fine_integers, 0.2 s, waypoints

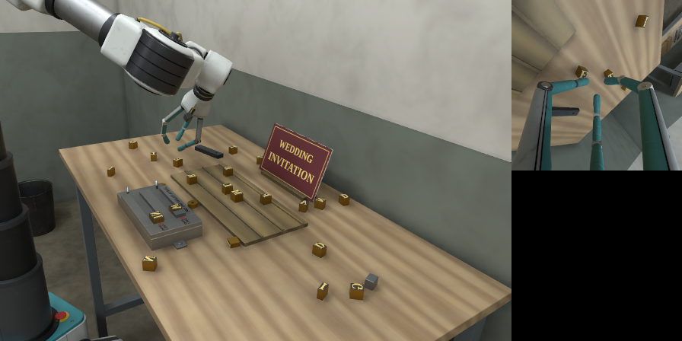R 431 -258 79, 3 56 -83, 9 82 56, 34, tips 0 -24 200, 21 12 200, -20 12 200. Base. Camera -489 -1112 529, 78 48 -40, 53 -85 3
43089,-25800,7885,1575,29958,9213,3447,0,-2395,19984,2059,1153,19968,-2015,1183,19980,0,0,0

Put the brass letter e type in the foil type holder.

43159,-25428,7184,-4059,29855,5782,3439,0,-2389,19987,2055,1143,19974,-2002,1185,19986,0,-6,-1
